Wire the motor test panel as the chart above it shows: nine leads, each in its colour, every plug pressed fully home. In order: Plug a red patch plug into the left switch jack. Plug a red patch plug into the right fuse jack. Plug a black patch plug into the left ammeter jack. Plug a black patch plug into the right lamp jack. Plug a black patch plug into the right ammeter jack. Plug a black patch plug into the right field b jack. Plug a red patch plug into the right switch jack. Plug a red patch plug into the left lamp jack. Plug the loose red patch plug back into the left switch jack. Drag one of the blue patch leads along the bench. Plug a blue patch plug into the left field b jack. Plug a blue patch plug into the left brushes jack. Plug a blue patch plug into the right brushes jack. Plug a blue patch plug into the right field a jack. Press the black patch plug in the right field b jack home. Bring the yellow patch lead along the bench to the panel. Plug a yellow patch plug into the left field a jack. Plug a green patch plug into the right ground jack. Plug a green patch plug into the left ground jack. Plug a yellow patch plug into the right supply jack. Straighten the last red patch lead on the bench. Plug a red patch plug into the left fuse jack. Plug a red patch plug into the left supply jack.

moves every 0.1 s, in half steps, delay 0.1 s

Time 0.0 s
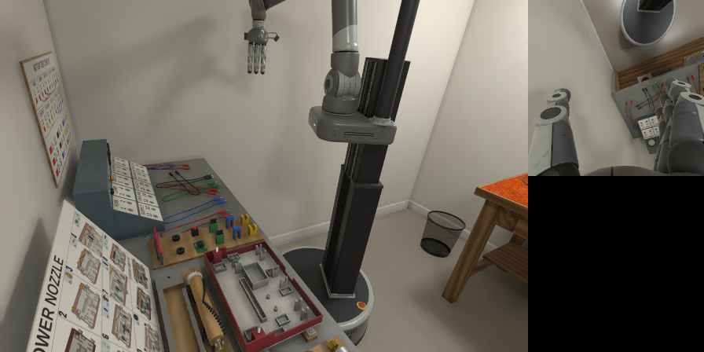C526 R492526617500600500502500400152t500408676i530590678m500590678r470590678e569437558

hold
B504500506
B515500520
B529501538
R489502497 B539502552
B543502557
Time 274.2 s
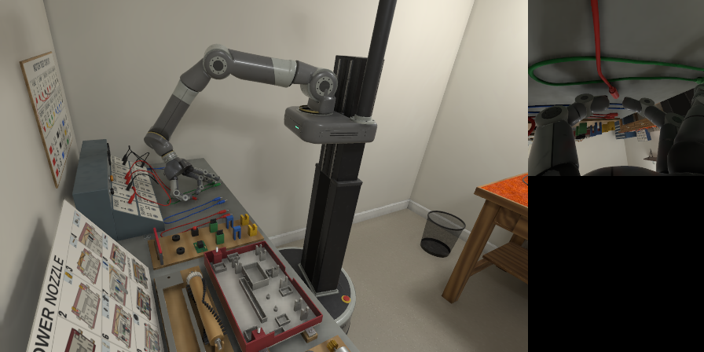C526 R436647504555580477557484581020t500477658i530625657m500520660r470624657e461516514

R487454488497500504500
R471434483492500515500
R461420482487500527500
R461414484486500530500
R463414485488500529500
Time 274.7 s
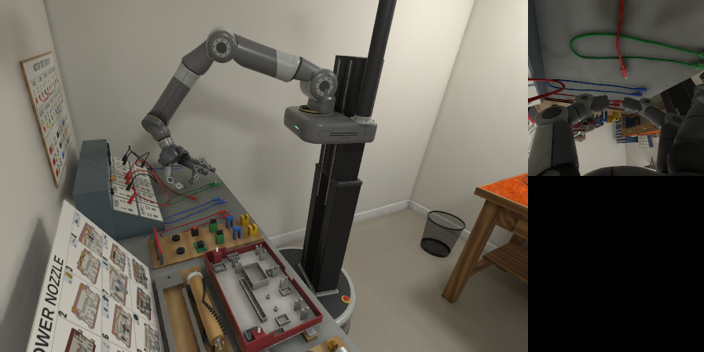C526 R430632500546585472558495581020t500477658i530625657m500520660r470624657e465500515

R468414485489500526500
R476420488493494522500
R485432492501482515500
R495450494506470512500
R508474498510466511500
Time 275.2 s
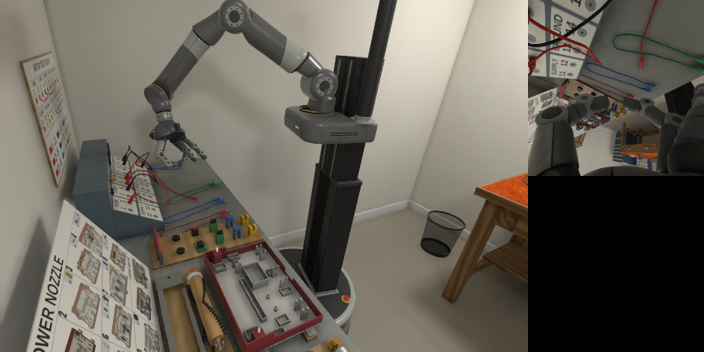C526 R422610497527591468551514585020t500477658i530625656m500520660r470624657e475479517

R519492506513466507500e519480484
R524502508513466507500
R528508510513466507500
R531514509513466507500
R532520510513468507500
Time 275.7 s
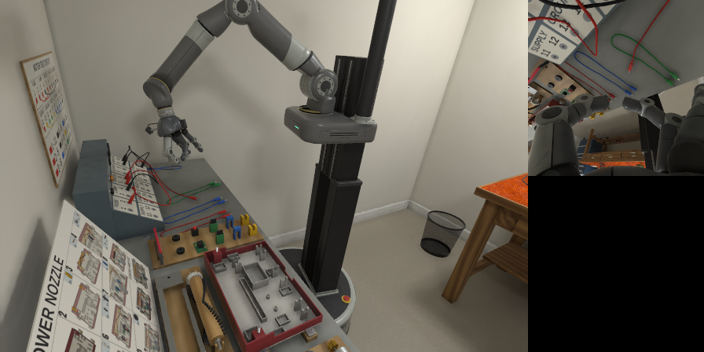C526 R427607499527596487519508598020t500477658i530625656m500520660r470624657e480473512

R534526514515466508500
R533532517515468508500
R531534513513470507500
R526534511510474506500
R518536509508476507500
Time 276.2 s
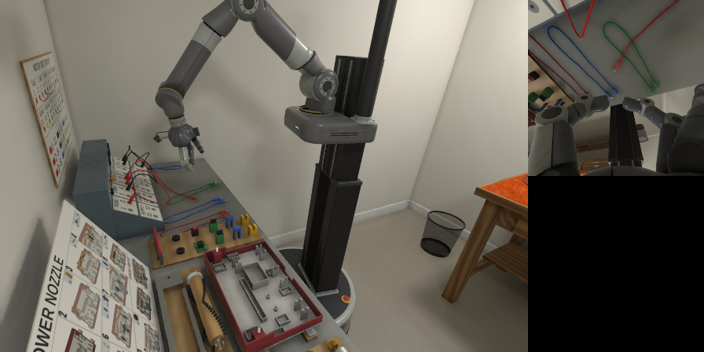C526 R436615503520598506488496599020t500477658i530625656m500520660r470624657e484471504

R513530507505482506500
R506516504
R501502502501498502500
hold
hold
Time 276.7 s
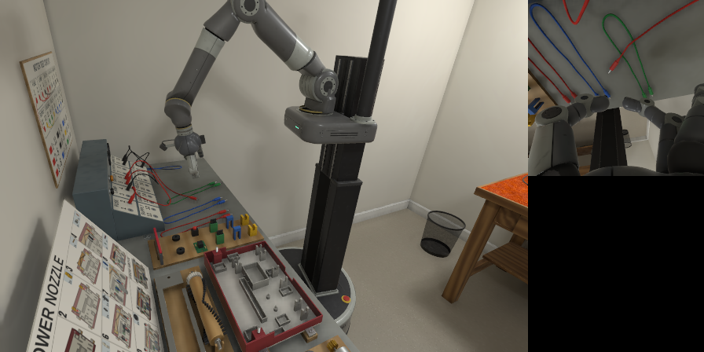C526 R439621504515598513475491596020t500477658i530625656m500520660r470624657e485472501

R496512502501512493500
R492522502503524487500
R488528504503528485500
R490526503503528483500
R492526502501528484500
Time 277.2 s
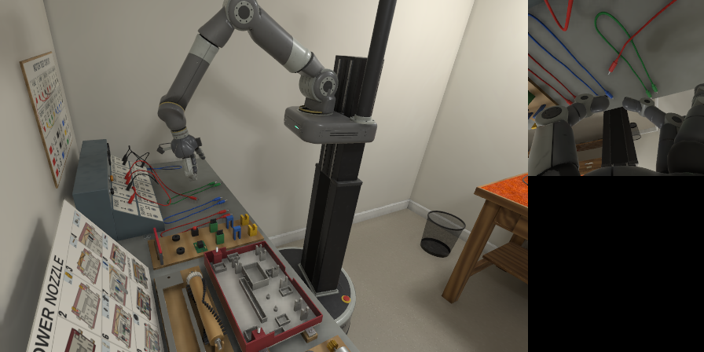C526 R437625505524596512489491599020t500477658i530625656m500520660r470624657e480479500

R490526503501528484500
R491526505501526484500
R490526503502526486500
R490526503502528486500
R490526503501528484500
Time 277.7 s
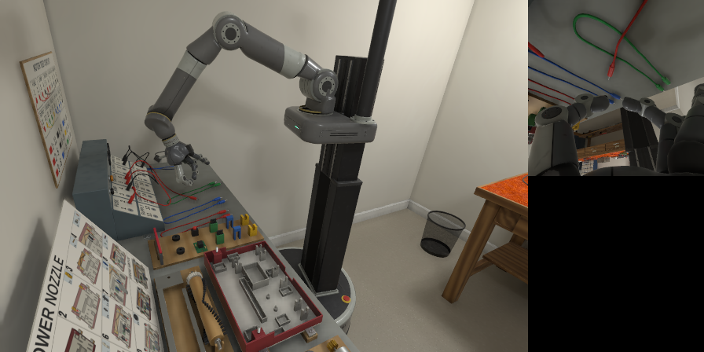C526 R435632505541591505514489598020t500477658i530625656m500520660r470624657e470493503

R491526505501526484500
R491524505502524486500
R495514503501516493500
hold
R502498499500500500500
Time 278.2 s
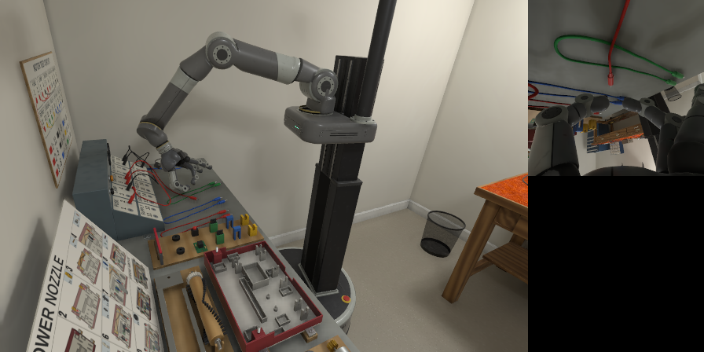C526 R433638506553585495534484593020t500477658i530625656m500520660r470624657e464507507

hold
hold
R500516500495502489500
R500530500491504478500
R501540502489504474500
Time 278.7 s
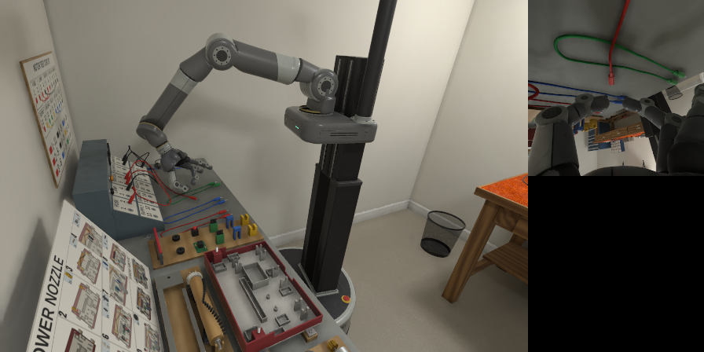C526 R434639505555583494534484593020t500477658i530625656m500520660r470624657e463510508

R502538499490504476500
R502534499493502486500
R500530500
R500524500
R502520499
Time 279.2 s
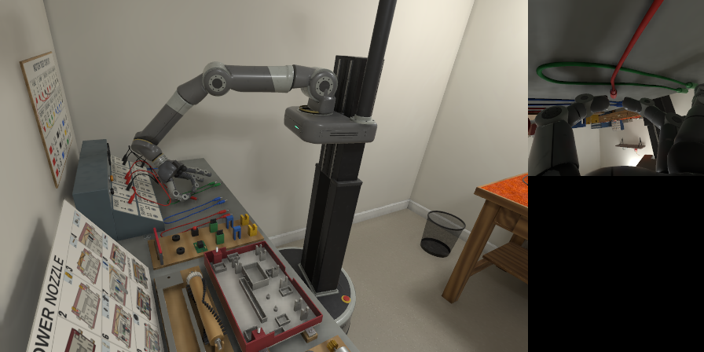C526 R434648505568572487533485593020t500477658i530625656m500520660r470624657e459532514

R500512500
R501510502
Rt500504501m500495500
hold
hold
